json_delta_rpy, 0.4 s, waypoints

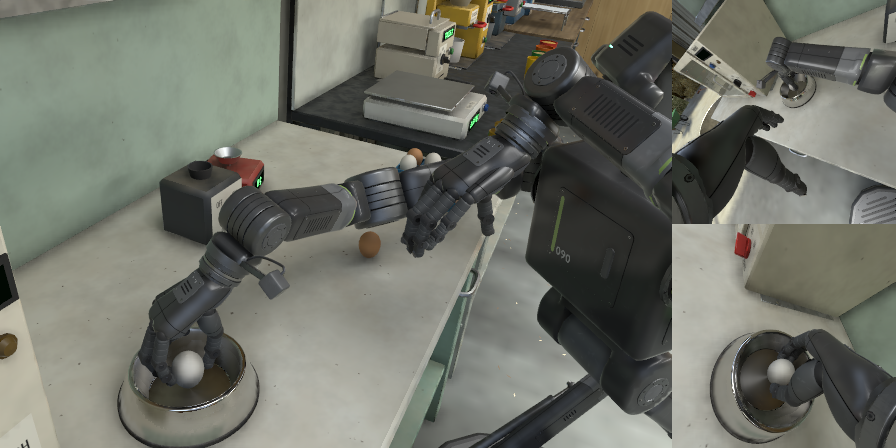R 721 -20 51, 0 1 -100, 98 18 0, 36, tips 15 20 124, 24 71 126, 6 71 125, -10 43 57, -22 41 52. L 380 25 242, 0 0 -100, -100 0 0, 96, tips 15 12 123, 21 -106 124, 4 -106 125, -13 -107 122, -28 -104 102. Camera 760 549 613, -33 -79 -51, -94 34 8

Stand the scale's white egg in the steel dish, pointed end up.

{"right": {"position": {"x": -0.3, "y": -0.5, "z": -6.6}, "rotation": {"roll": -0.1, "pitch": 0.0, "yaw": 0.0}, "grip": 0.23, "thumb": {"thumb_x": 1.4, "thumb_y": 8.1, "thumb_z": -1.2}, "index": {"index_x": -0.7, "index_y": -4.9, "index_z": -0.8}, "middle": {"middle_x": 0.0, "middle_y": -2.5, "middle_z": -0.5}, "ring": {"ring_x": -0.3, "ring_y": -0.5, "ring_z": -0.4}, "little": {"little_x": 0.6, "little_y": -0.4, "little_z": 0.6}}, "left": {"position": {"x": -0.2, "y": 0.2, "z": 0.1}, "rotation": {"roll": 0.0, "pitch": -0.1, "yaw": 0.0}}}
